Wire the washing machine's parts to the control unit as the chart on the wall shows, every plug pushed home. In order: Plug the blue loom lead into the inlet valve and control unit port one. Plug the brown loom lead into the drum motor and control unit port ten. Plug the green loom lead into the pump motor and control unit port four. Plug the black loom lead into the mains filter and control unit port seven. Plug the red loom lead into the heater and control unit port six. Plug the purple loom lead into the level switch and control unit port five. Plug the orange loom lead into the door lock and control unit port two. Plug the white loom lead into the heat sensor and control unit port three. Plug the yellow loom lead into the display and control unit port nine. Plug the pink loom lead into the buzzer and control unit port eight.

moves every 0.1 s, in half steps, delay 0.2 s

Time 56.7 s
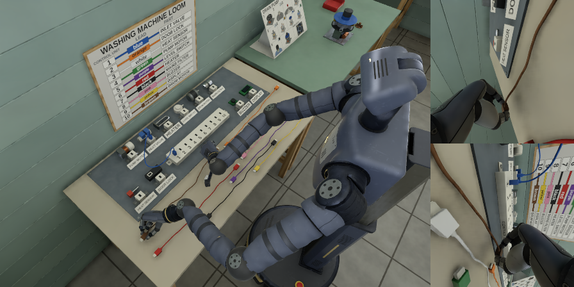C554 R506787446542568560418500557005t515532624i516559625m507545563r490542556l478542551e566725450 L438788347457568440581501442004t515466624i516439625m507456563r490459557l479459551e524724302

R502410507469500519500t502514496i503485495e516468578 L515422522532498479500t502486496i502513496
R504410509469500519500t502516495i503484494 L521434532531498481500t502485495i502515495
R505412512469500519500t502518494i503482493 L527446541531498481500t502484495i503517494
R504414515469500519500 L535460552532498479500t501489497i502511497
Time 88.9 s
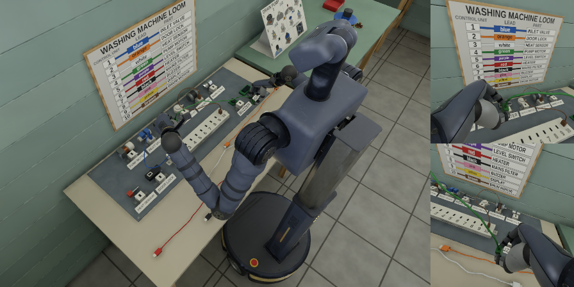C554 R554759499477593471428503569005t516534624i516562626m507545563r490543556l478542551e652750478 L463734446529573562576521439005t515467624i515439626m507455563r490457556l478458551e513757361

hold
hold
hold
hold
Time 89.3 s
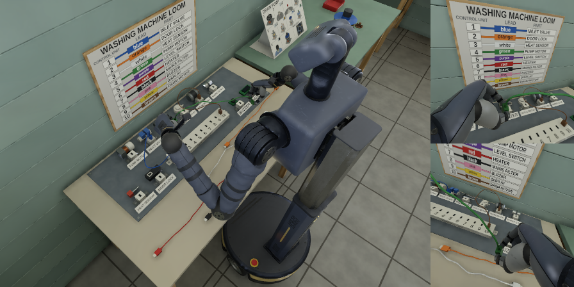C554 R554759499477593471428504569005t516534624i516562626m507545563r490543556l478542551e652750478 L463734446529573562576521439005t515467624i515439626m507455563r490457556l478458551e513757360

hold
hold
hold
hold
hold
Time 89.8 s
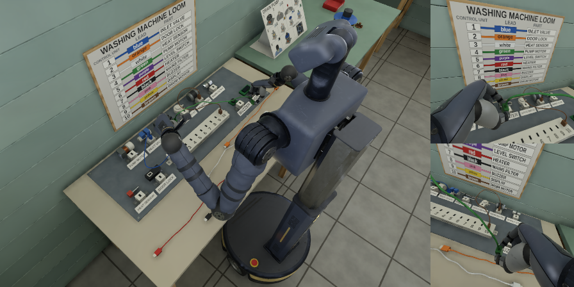C554 R554759499477593471428503569005t516534624i516562626m507545563r490543556l478542551e652750478 L463734445529573562576521439005t515467624i515439626m507455563r490457556l478458551e513757360

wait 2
R487500493 L488500497
R471500483498500501500 L470500495
R447502471497500503500 L449502492499500498500
R429502460497500505500 L431504487497500495500
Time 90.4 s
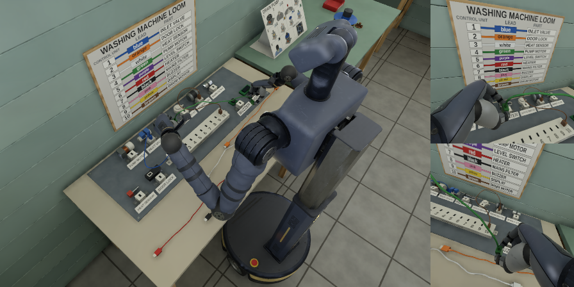C554 R553759499477593471428503569005t516534624i516562626m507545563r490543556l478542551e651751478 L463734445529573562576521439005t515467624i515439626m507455563r490457556l478458551e512757360

R418504456494500507500t500508498i501490497 L419506487497500495500
R415506453494500507500 L417508486497500497500i502511497
R414506455494498507500 L417512486497498497500t501488496i502513496
R414508455494498507500t501510497i502489496 L419516487497498495500t502486496i503515495
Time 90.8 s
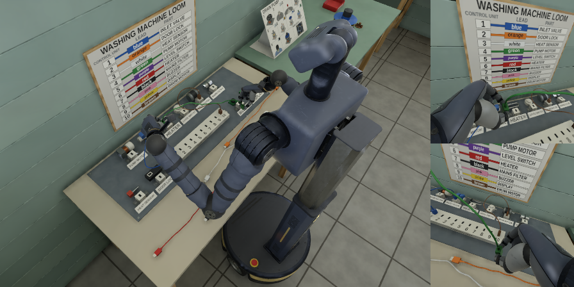C554 R539759491474591468428503569005t516534624i516562626m507545563r490543556l478542551e638756476 L449735443531573560577518438005t515467624i515439626m507455563r490457556l478458551e503754361

R414512457492500508500i502490497e435508488 L421522487495498495500t502484495i503517494e455478514
R414514457492500508500t501512497i502488496e448496518 L421530487495498495500t502482494i503518493
R413516460492500508500t501513496i502487496e455486543 L422538489495500495500t503481493i503520492
R414522465491500510500t501515496i502485495e457482549 L426546490495500495500
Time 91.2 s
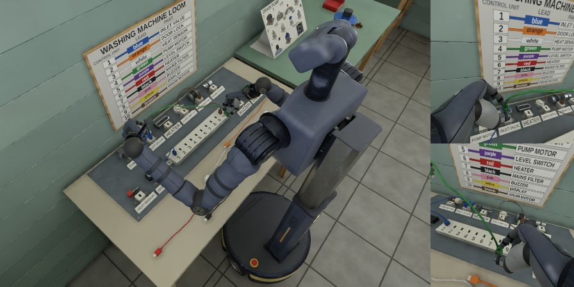C554 R519761480470588463427503568005t515533624i516561625m507545563r490543556l478542551e622759472 L431739440533574558578514438004t515467624i516439626m507455563r490457556l478458551e492748363

R417528470491500512500t501517495i502483494e460480548 L432558492495498495500i502519493
R422532473489500512500t502518494i503481493e460484529 L438568491495498495500
R430536481489500512500e465494502 L450580494493498494500
R439538487491500510500 L462588497493498494500
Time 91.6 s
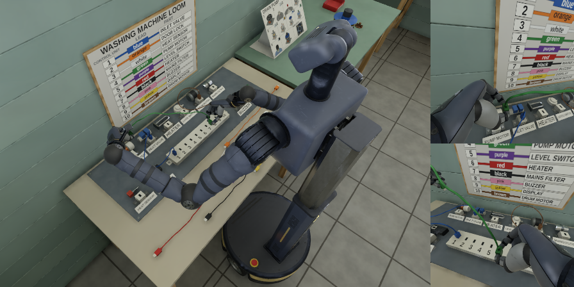C554 R500766472464583458426502567004t515534624i515561625m507545563r490543556l478542551e611756481 L414749438537574556578508438004t515467624i517440626m507455563r490457556l478458551e484743366

R451538497492500508500 L473588500
R465536502494500507500 L483584502496498499500
R478530505497500505500 L493566502
R489520503t502515495i503484495 L500542502498500500500
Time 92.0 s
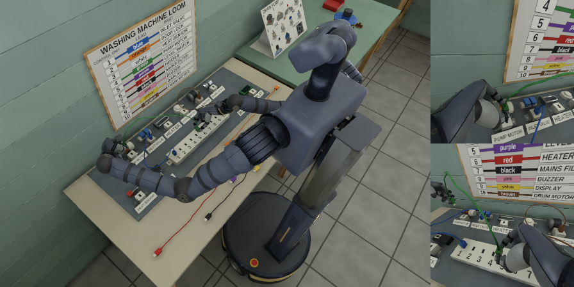C554 R486774468459578452426502567004t515534624i515561625m507545562r490543556l478542551e603755480 L405768437540574554579502438004t515466624i515439626m507455563r490457556l478458551e479740371

R495508503t501510497i502489497 L500518500t502484495i503517494
Rt500508498i501491498 Lt502490497i502512496
Ri501490497 Lt501491498i501510497
hold
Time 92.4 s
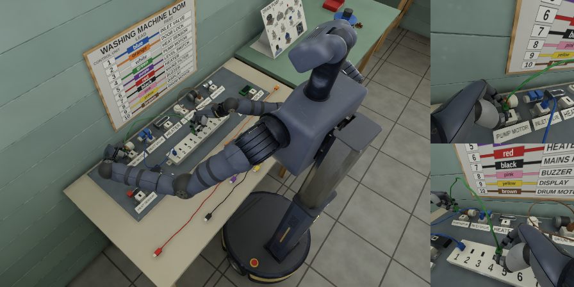C554 R482778469457576451425501567004t515534624i516562626m507545563r490543556l478542551e601755479 L404778437541575553579501438004t515466624i515439626m507455563r490457556l478458551e479740374

hold
hold
hold
hold
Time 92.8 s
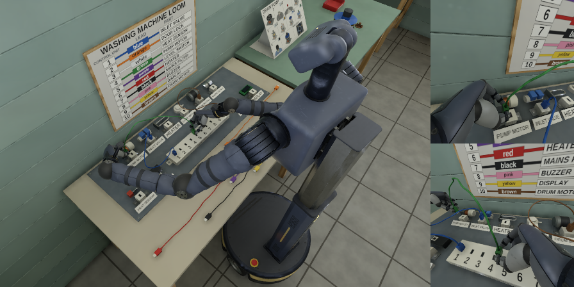C554 R482778469457576451426501567005t515533625i515561626m507545562r490543556l478542551e601755479 L404778437540575553579501438005t515468625i515439626m507455563r490457556l478458551e479740374

hold
hold
hold
hold
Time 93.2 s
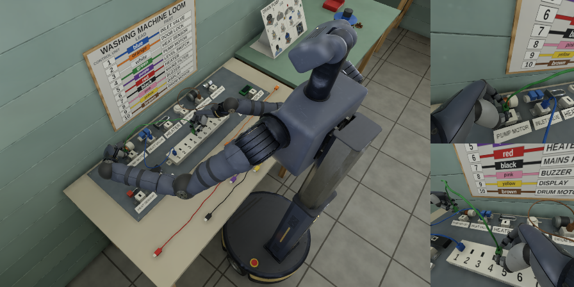C554 R482778469457576451426501567005t515533625i515561626m507545562r490543556l478542551e601755479 L404778437540575553579501438005t515468625i515439626m507455563r490457556l478458551e479740374

R497502495 L505502505
R492504490 L508504510
R487508487 L511508513500502500500
R487512485499500498500t502509497i501491497 L513510515
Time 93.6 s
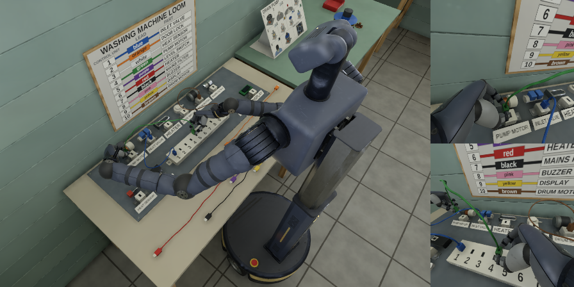C554 R482779468457576451426501567005t515533625i515561626m507545562r490543556l478542551e601755479 L405778438540575552579501438005t515468625i515439626m507455563r490457556l478458551e479740374

R489514487 L513514515500502500500
R492514492 L509514513
R495512495 L504510507
R499510498 L501508502
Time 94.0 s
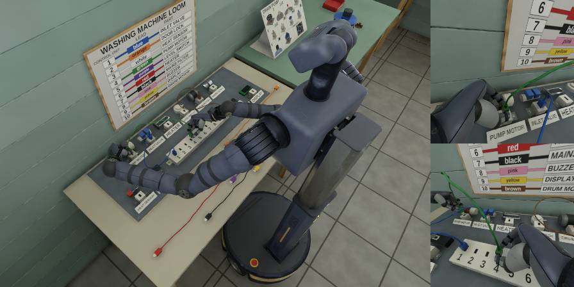C554 R479781465458576450426503567005t515533624i515561625m507545563r490543556l478542551e598755476 L407781441541575552578501437005t515468625i515439626m507455563r490457556l478458551e480742375

L502504500
hold
hold
hold
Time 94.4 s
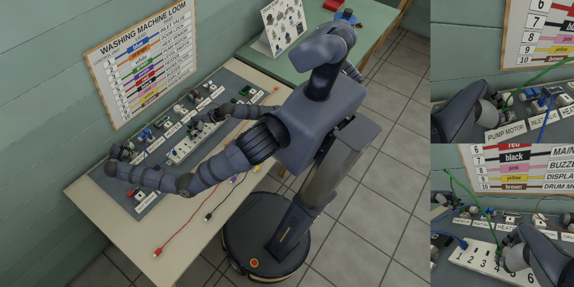C554 R479783465458576450426502567005t515533624i515561625m507545563r490543556l478542551e598755475 L408783441541575552578501437005t515468625i515439626m507455563r490457556l478458551e481742376

L500500500
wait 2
R500502500504498501500t501511497i502490497 L500502500t501488496i502511497
R500504500506496501500t501513496i502487496 L500504500498502501500t501485496i502513496
R500506500 L500506502t501485495i502514495
R502508500t501513496 L500506502
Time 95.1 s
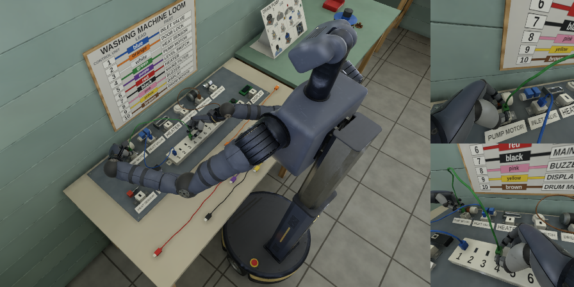C554 R479783465458577451425501566005t515533624i515561625m507545563r490543556l478542551e598755475 L408783441541575552578501437005t515467625i515439626m507455563r490457556l478458551e481742376

R502510500 L500508500
R502510500 L502510499
R502512499500500500500t501515495i503486495 L502512499t502483494i503517494
R502514499t501517494i503483494 L502514499t502481493i503520493
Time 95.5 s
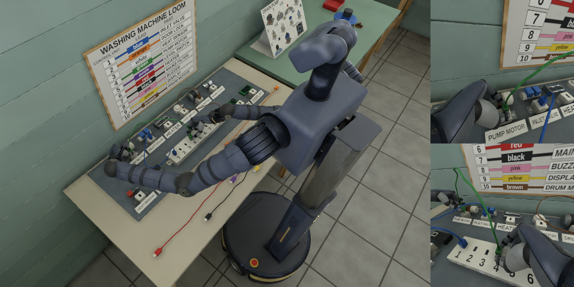C554 R479784465458577452424500565005t515533624i515561625m507545562r490543556l478542551e598755476 L408784441541576551577501437004t515467624i515439626m507455563r490457556l478458551e480741377

R502514500t501520493i503480492 L502514500t502478492i504523491
R502514500t501522492i503478491 L502516500t502476491i505525490
Rt502525490i504475489 Lt502473489i505528488
Rt502527489i505473488 Lt502472488i506529487
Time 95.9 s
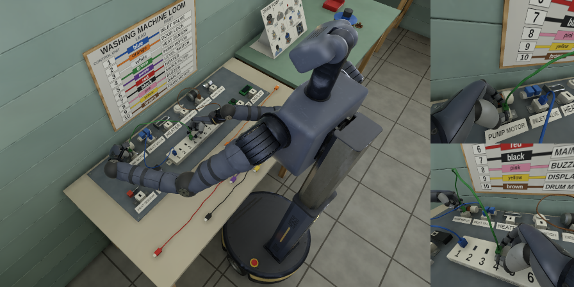C554 R479785465457577452424499565004t516534624i516561625m507545563r490543556l478542551e599755475 L408785441541576551577501437004t516466624i515439626m507455563r490457556l478458551e480741377

R500512500
hold
hold
R498512500
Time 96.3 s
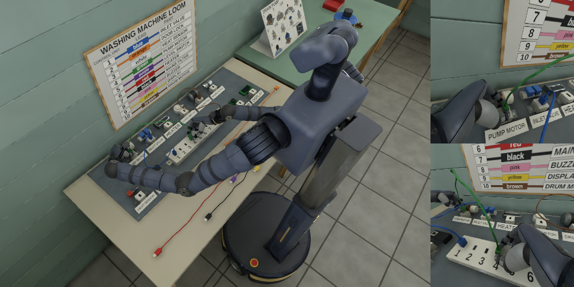C554 R479786465457577452424499565003t516534624i517561625m507545563r490543556l478542551e599755475 L408785441541576551577501437003t516466624i515439626m507455563r490457556l478458551e480741377

L504512499
R500514500 L504516499
R500518500 L504520499
R500520500 L504524499499500498500
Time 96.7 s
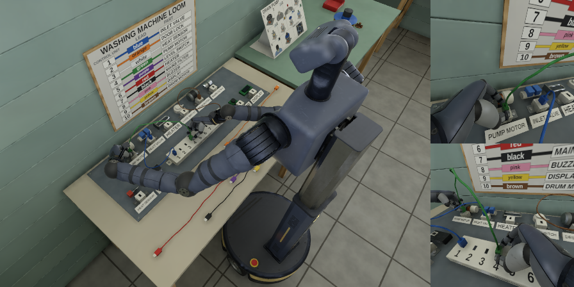C554 R479786465457576452424499565004t516534624i517561625m507545563r490543556l478542551e598755475 L408785441541576551577501437003t516466624i515439626m507455563r490457556l478458551e480741377

R502522500 L504526499
R502524500 L506528499
R500526498 L506532499
R500528498 Lt500473489
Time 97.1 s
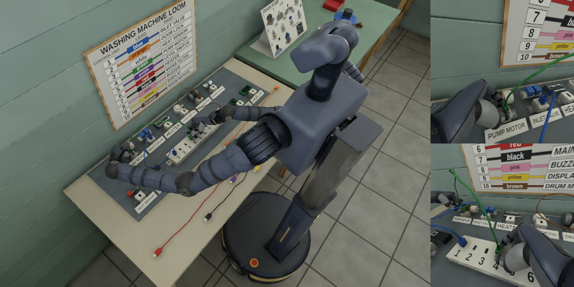C554 R479786465457576452424499565003t516534624i517561625m507545563r490543556l478542551e599755475 L408785441540575552578502437003t516465624i515439626m507455563r490457556l478458551e480741377

R502524499 Lt502473489
hold
R502524500
hold
